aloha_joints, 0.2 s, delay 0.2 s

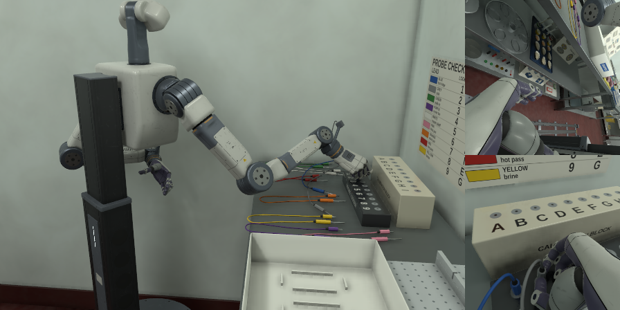R joints 25 32 -1 83 -6 -73 96, 645 -537 56, 58 -1 -82, 3 -100 4, 2, tips 18 34 107, 19 57 108, 7 45 62, -10 43 56, -22 42 51. L joints -35 16 -11 125 79 -93 18, 98 27 14, -83 -56 -4, -51 73 46, 96, tips 15 12 123, 21 -106 124, 4 -106 125, -13 -107 122, -28 -104 102. Torso joints 770. Base. Camera -656 -1246 591, 64 70 -31, 74 -67 1
[-0.603, 0.282, -0.200, 2.179, 1.373, -1.619, 0.310, 1.00, 0.015, 0.012, 0.123, 0.021, -0.106, 0.124, 0.004, -0.106, 0.125, -0.013, -0.107, 0.122, -0.028, -0.104, 0.102, 0.435, 0.563, -0.020, 1.451, -0.112, -1.283, 1.676, 0.02, 0.018, 0.034, 0.107, 0.019, 0.057, 0.108, 0.007, 0.045, 0.062, -0.010, 0.043, 0.056, -0.022, 0.042, 0.051, 0.770, 0.000, 0.000, 0.000]

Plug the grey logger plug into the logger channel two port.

[-0.597, 0.280, -0.203, 2.178, 1.372, -1.620, 0.316, 1.00, 0.015, 0.012, 0.123, 0.021, -0.106, 0.124, 0.004, -0.106, 0.125, -0.013, -0.107, 0.122, -0.028, -0.104, 0.102, 0.430, 0.550, -0.023, 1.412, -0.120, -1.244, 1.688, 0.01, 0.021, 0.056, 0.092, 0.023, 0.038, 0.095, 0.007, 0.044, 0.063, -0.011, 0.044, 0.055, -0.021, 0.041, 0.051, 0.769, 0.000, 0.000, 0.000]
